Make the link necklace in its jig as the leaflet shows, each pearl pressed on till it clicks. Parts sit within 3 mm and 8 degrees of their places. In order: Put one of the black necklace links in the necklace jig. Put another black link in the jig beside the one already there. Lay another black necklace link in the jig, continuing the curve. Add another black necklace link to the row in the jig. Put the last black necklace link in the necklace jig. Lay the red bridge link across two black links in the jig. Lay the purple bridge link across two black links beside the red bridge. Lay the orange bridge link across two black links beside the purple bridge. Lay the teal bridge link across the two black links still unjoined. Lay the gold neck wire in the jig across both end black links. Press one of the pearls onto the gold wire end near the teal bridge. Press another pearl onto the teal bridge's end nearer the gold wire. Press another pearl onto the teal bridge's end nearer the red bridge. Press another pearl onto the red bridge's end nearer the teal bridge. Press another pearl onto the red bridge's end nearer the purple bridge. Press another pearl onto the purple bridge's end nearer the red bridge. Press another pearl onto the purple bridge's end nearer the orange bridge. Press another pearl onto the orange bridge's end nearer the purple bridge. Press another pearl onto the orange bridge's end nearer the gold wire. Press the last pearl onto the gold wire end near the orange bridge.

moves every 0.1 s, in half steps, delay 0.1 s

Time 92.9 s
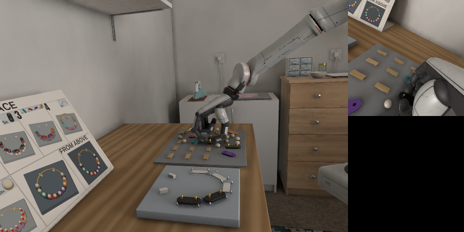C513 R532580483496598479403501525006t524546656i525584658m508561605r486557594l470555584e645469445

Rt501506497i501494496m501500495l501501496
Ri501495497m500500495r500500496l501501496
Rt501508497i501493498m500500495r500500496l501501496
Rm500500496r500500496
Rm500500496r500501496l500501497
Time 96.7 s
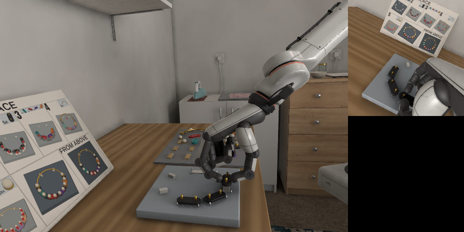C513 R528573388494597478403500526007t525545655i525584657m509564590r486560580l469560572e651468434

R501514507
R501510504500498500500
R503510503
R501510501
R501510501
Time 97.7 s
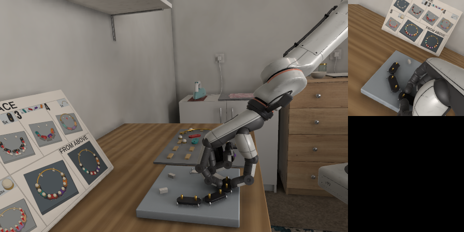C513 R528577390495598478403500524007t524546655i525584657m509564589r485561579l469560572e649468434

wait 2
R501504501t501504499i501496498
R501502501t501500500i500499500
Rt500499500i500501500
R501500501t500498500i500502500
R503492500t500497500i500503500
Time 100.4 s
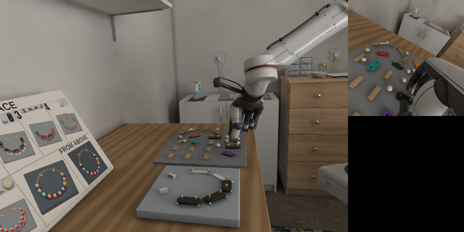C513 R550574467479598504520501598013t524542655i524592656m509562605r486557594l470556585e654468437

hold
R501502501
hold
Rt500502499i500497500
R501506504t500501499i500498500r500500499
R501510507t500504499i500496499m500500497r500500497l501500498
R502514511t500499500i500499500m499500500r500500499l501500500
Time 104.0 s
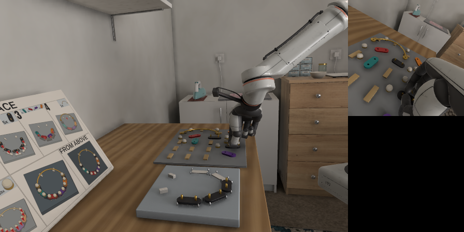C513 R550581470480598504520500598000t525558654i526584656m509562605r486557593l470556584e650468437

Ri501494498m500500495r500500496l501501496
Rt500498502i500500502m500501503r500500503l500500503
Rt499499502i500498502l500499504
Ri500497501
Ri500495500
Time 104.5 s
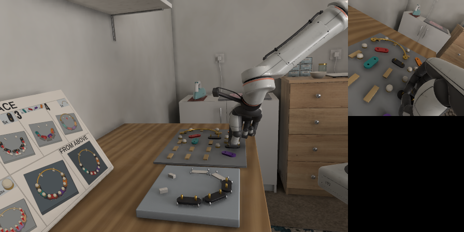C513 R550581470480598504520500598000t524559654i526579657m509562605r486557594l470555584e650468437

Ri500498499
Rt501504498i501496498m500500498r500501497l500501498
Rm500499495r500500496l501500496
Ri500497499r500500496l501501496
Ri500497498m500500495r500500496l501501496
Rm500500497
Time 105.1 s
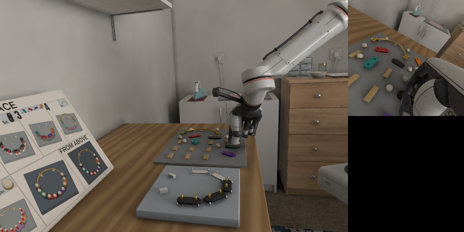C513 R550581470480598504520500598000t525560654i526577657m509561600r486557589l470556580e650468437

Rt500499499i500500498m500500499r500500499l501500500
Rt500491501i499507500m499500503r500500503l500500502
Rt500485503i499511501m499502505r499501505l500500504
Rt500488501i499510501m500501505l500499502
Rt500491501r500500503l500500502
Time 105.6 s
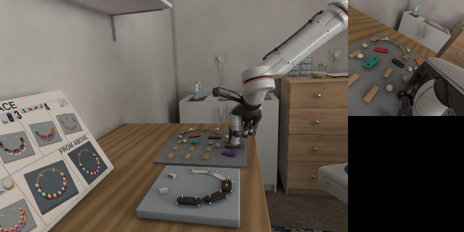C513 R550581470480598504520500598003t525550655i525586657m509563602r486558591l470557582e650468437

Rt499494500m500499502l500499502
hold
Rt500500499
Rt500502500m500500501
hold
Rt500501500
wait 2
Rt500498500i499502500
hold
R501500499
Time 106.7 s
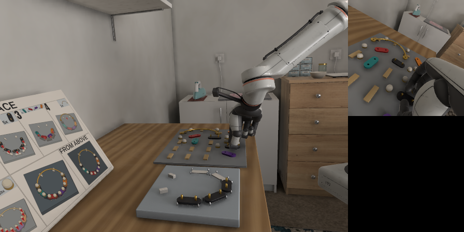C513 R550581470480598504520500598011t524543655i525590657m509562606r486557594l470555584e650468437

R501498499
R501492501
R500486500
R503476492503494500500
R506472483507488499500
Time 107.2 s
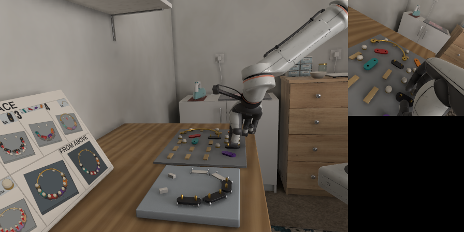C513 R550579470480598504520500598013t524542655i524591657m509562606r486557594l470555584e651468437

R508482482508486500500
R505496485507486502500
hold
R501502499
hold
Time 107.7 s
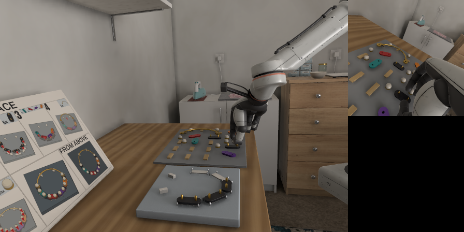C513 R552575467479598507510495599013t524542655i524591657m509562606r486557594l470555584e657467437

hold
R500508506
R501514513500502497500
R501520518500506497500
R499520520
R499522514500502500500
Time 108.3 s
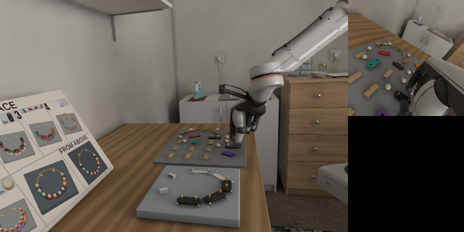C513 R552577469481598507512495599013t524542655i524591657m509562606r486557594l470555584e655468437

R501520504
R500518500
R500514500
hold
hold
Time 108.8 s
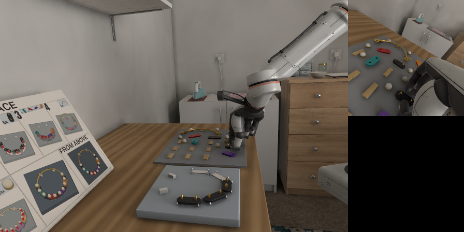C513 R551582471481598507513495599013t524542655i524591657m509562606r486557594l470555584e651468437

hold
Rt500506500i500495500
hold
Rt500505500i501494500
Ri501494500
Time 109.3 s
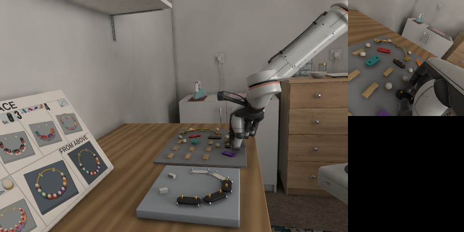C513 R552582471481598508513495599006t524547655i525587657m509562606r486557594l470555584e651468437

Rt500499499i500498499
Rt501502498i501496497m500500497r500500497l501500498
Rt501505497i501495496m500499495r500500496l501501496
Rt501506497r500500496
Rt501508497i501493497m500500495r500500496l501501496
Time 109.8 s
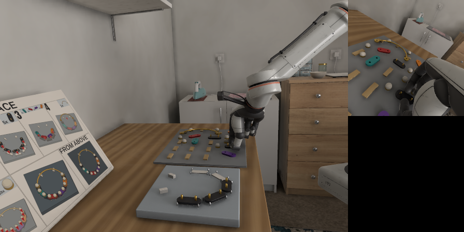C513 R552582471481598508513495599006t525546655i526585656m509561602r486557590l470556581e651468437

Rm500500495r500500496l501501497
Rm500500496r500501496l501501497
Rm500500496r499501496l500501497
Rm500500496r499501496l500501497
R500498500m500500496r499501496l500501497
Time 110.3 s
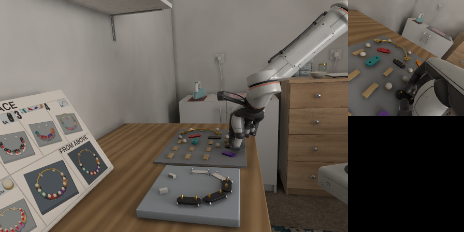C513 R552582471481598508513495599006t525546655i525585657m509561594r486558584l470558576e651468437

R500488500m500501497r500501497l500501497
R499468496500496500500
R496444490500490500500m500502498r500502498
R487436477500474500500
R472442458500452500500
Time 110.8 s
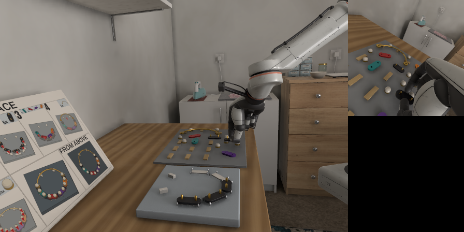C513 R550573469480598506507495600007t525546655i525585657m509563590r486560580l469559572e656467437

R464464444499438501500
R461482435499430501500
R463496431499426501500
R466500428497424503500
R470500432497430503500
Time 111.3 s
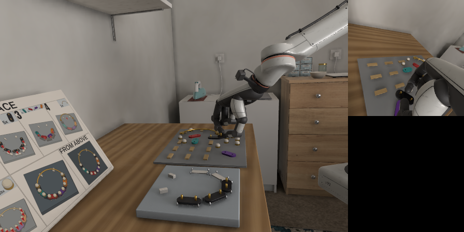C513 R541566452482598494448496585007t525546655i525585657m509564589r486560580l469559572e669468438

R474500440497438503500
R478502447497444503500
R482502454496452504500
R486502461496460504500
R487502466497462503500
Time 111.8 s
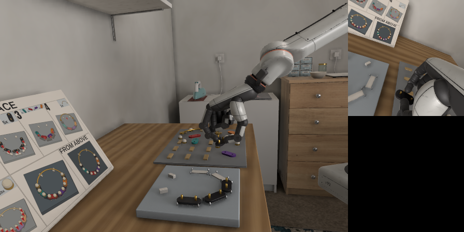C513 R534566436487598484412496547007t525546655i525585657m509564589r486560580l469559572e670468438

R487502466499462501500
R487502466497464500500
R489504464497464500500
R489504464496464501500
R489502464496464501500
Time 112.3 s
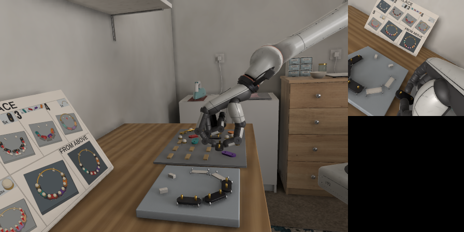C513 R531566426494598481401496513007t525546655i525585657m509564589r486560580l469559572e665468437

R489502461497458500500
R488504454497452500500
R488504451496450498500
R486508447496444498500
R486516444496442498500
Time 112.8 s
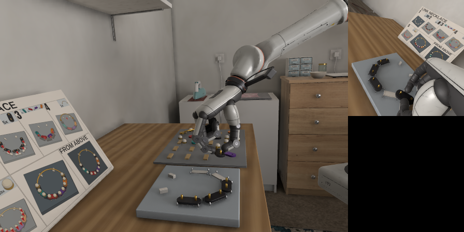C513 R528566414503598480405497470007t525546655i525585657m509564589r486560580l469559572e654468437

R492530456496456498500
R495542474496474498500
R499538490494488500500
R501526499
R504512502
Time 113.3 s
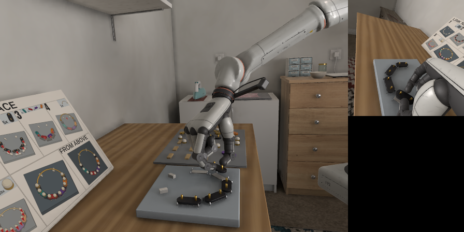C513 R526573406510598480417497444007t525546655i525585657m509564589r486560580l469559572e638470438

hold
hold
hold
R500506500
R500510500500502497500
R501510499
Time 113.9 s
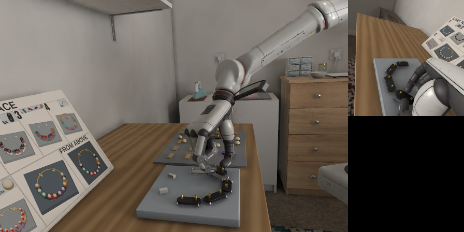C513 R527575406510597479417496444007t525546655i525585657m509564589r486560580l469559572e638470438

R503508500
R501508501
R501510501
R501510501
R503510500
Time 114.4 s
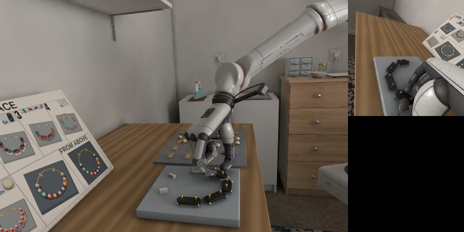C513 R527577406511597479417497445007t525546655i525585657m509564589r486560580l469559572e636470438

R501508501
R501506501
hold
hold
Rt500504498i500497499
R503502500t500500501i500499500
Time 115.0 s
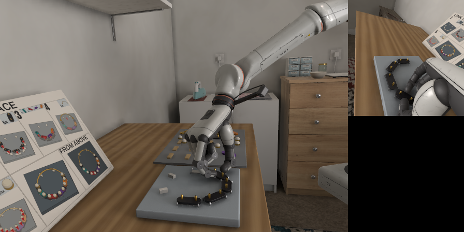C513 R527578406511597479417497445007t525546655i525585657m509564589r486560580l469559572e636470438

Rt500499500i500501500
R503500500t500498500i500502500
R500492500t500497500i500503500
R501478501t500496500i499505500m500499504r500499502l500499502
R503458506500504500500m500499508r500496505l501496504
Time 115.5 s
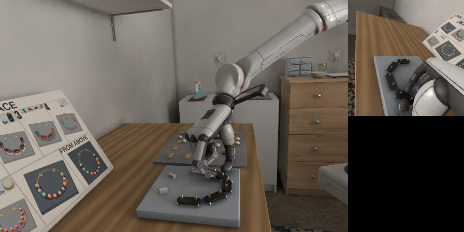C513 R527577406511597479417497445010t525544655i525587657m509564589r486560580l469559572e636470438

R502444517500512500500t500499500m500500508r500498508l501497507
R506454541500530500500m500500509l501499504
R509474568500546500500m500499507r500500503l500500503
R512490590500560500500m500500503r500500503l500500502
R515498598501568499500m500500503r500500503l500500502
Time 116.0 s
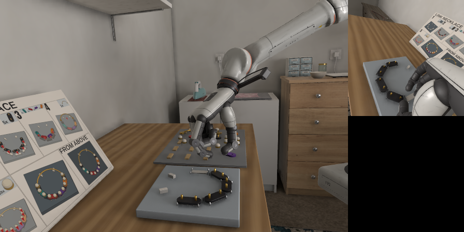C513 R528566414506597477407497464014t525542655i524592657m509562602r486558588l469556579e648468438

R514500591503564500500r500500503l501500502
R510502581503556500500r500500503l501500502
R509504574504552499500r500500503l501500503
R509504568504548499500
R509502565504546499500l500500502
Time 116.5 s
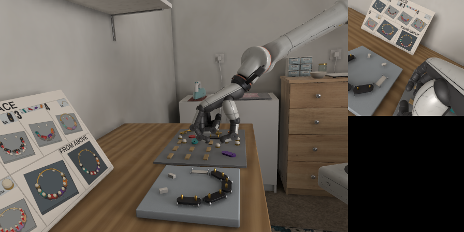C513 R530566437494597476402499520013t525542655i524592657m509562605r486557593l470556583e662468437

R507502567504546499500
R509504568503546497500
R509504568503548497500
R509504571503550497500
R510502581503558497500
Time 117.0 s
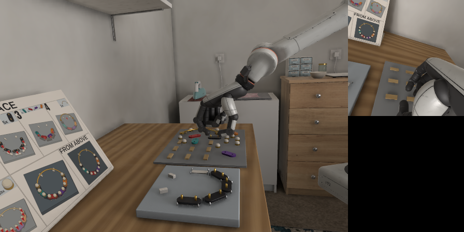C513 R532566456486597481420500560013t525542655i524592657m509562605r486557594l470556585e666468436

R511502594503566497500
R511502599504570496500
R512506604504574496500
R512514601503572497500
R511522594503568497500
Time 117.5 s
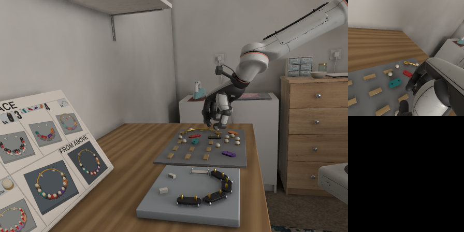C513 R535565481479597492469501595013t525542655i524592657m509562605r486557594l470556585e658467437

R509536574503554497500
R507546551503538497500
R505540526503520497500
R503526509
R500512500
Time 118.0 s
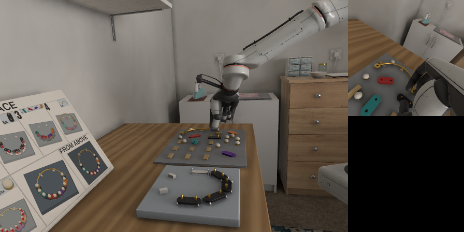C513 R537573498479598501511501599013t525542655i524592657m509562605r486557594l470556585e643469441

hold
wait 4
R501502499
hold
hold
R501508504
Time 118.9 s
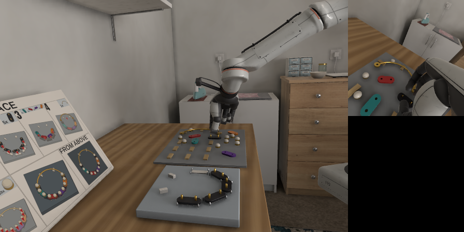C513 R537575498480598502511500599013t525542655i524592657m509562605r486557594l470556585e642469441

R503516509
R502522514499500499500
R501522516
R501522510
R501522501
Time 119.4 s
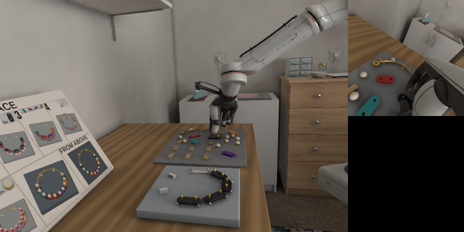C513 R537579501480598501511501599013t525542655i524592657m509562605r486557594l470556585e639470442

R501518499
R500512500
hold
hold
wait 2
Rt500503500i501497500
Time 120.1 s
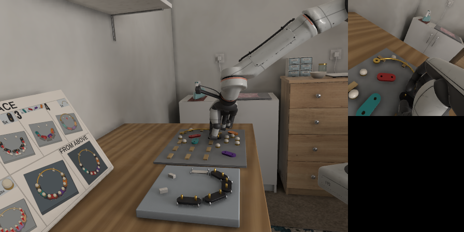C513 R537582501480598502511501599013t525542655i524592657m509562605r486557594l470556585e638470443

Rt500505500i501494500
hold
Ri500494500
Rt500498499i500498499
Rt500501498i501497498m500500498r500500498l500500498
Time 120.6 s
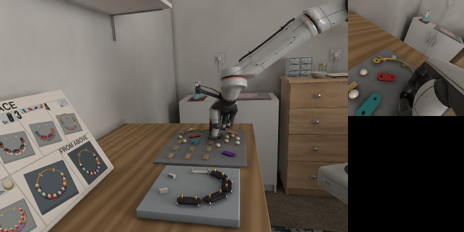C513 R537582501480598502511500599007t525545655i525586658m509562605r486557594l470556585e638470443

Rt500505497i501495497m500499495r500500496l501500496
Rt500507498i501493498r500500496l501501496
Rt500506498i500494498m500500495r500500496l501501496
Rt500504499i500496499m500500495r500500496l501501496
Rt501503499i501497499m500500496r500500496
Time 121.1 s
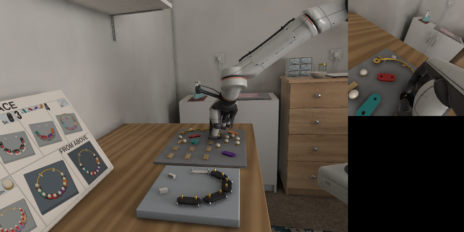C513 R537582501480598502511500599007t524545655i525585657m509562599r486557588l470557579e638470443

Rm500500496r499501496l500501497
Rm500501497
Rr499502498
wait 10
Rt500502499i500499499
Rt499500500i500499500l500500501
Rt500499500i500501500l500500501
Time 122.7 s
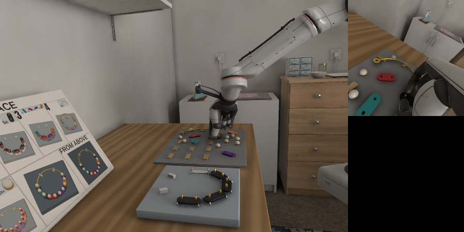C513 R537582501480598502511500599007t525545655i526585657m509562593r486559583l470558576e638470443

Rt500498500i500502500l501500500
Rt501497500i500503500l501500499
Rt500496500i499506500m500500504r500499503l500499502
Rt500499500m500499507r500498506l501498505
Rm499500508r500499507l501498506
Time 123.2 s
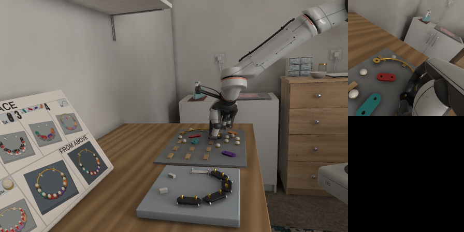C513 R537582501480598502511500599013t525541655i525590657m509562596r486558585l469557577e638470443

Rm499500507r500499506l501499505
Rr500500503
Rm500500503r500500502l501500502
R501500499r500500502
R501498499
hold
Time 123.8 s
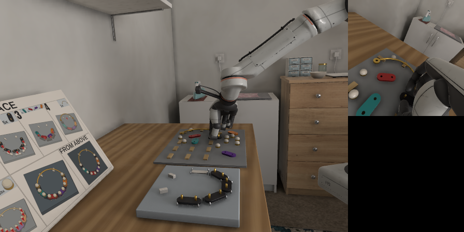C513 R537582501480598502511500599013t525542655i525592657m509561605r486557593l470555584e638470443

hold
hold
Rt500505500i500495500
hold
Ri501495500
Rt500502500i501494500
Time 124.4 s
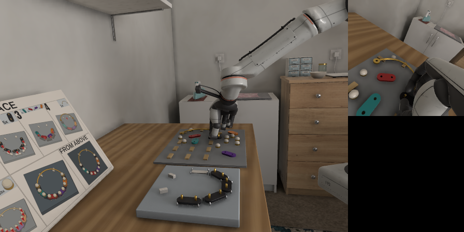C513 R537582501480598502511500599007t525546655i525588657m509562605r486557594l470555584e638470443

hold
Rt500499500i500499499
Rt500502498i500497497m500500498r500500498l500500499
Rt500505497i500495497m500500495r500500496l501500496
Rt501506497i501494497r500500496
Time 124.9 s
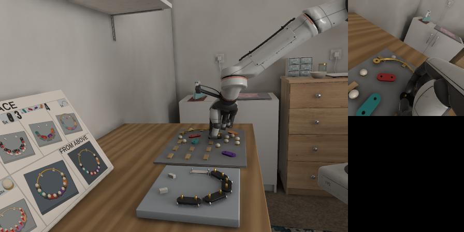C513 R537582501480598502511500599006t525546655i525585656m509562604r486557593l470555584e638470443

Rt500508497i501493497m500500495r500500496l501501496
Rm500500496r500500496l501501496
Rm500500496r500501496
Rm500500496r500501496l500501497
R501496501t501507497i501493497m500500496r500501496l500501497
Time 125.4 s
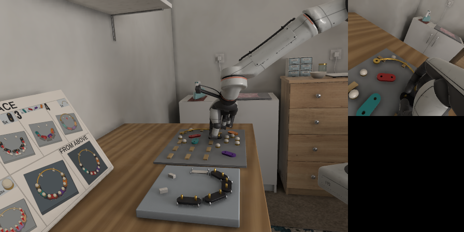C513 R537582501480598502511500599006t524546655i525585657m509562596r486557586l470557577e638470443

R501488501m500500496r500501496l500501497
R499472493m500501496r499501497l500501497
R496450481
R490438454m500502498r499502498l500501499
R480440420499502501500
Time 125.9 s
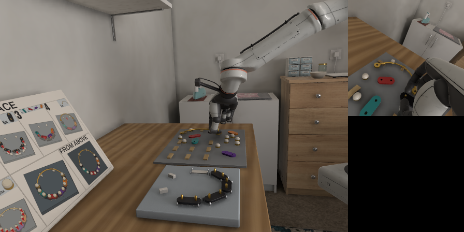C513 R537573499480598502511500599007t524546655i525585657m509563590r486559581l469558573e641469442

R470460391
R465482377500502500500
R465500371500502500500
R464504370499502501500
R464504370497502500500
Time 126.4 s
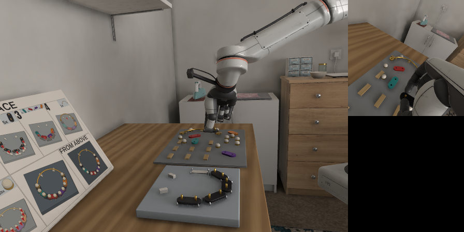C513 R528566468479598504514499599007t524546655i525585657m509564589r485560580l469559573e640469437

R464504370497502500500
R465504371496502501500
R466504370496502501500
R466508373
R468512380499502501500
